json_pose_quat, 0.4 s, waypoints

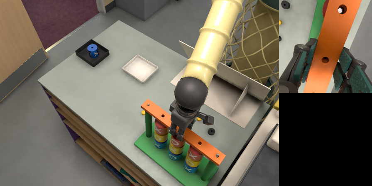R 1007 -140 269, -4 -3 -100, 98 -18 -3, 40. Camera 1402 -37 1045, -48 -32 -82, -52 85 -3
{"arm": {"position": [1.007, -0.140, 0.269], "rotation": [0.001, -0.767, -0.641, 0.024], "gripper": 0.040}}

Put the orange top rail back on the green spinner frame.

{"arm": {"position": [1.007, -0.140, 0.257], "rotation": [-0.001, -0.767, -0.642, 0.000], "gripper": 0.030}}
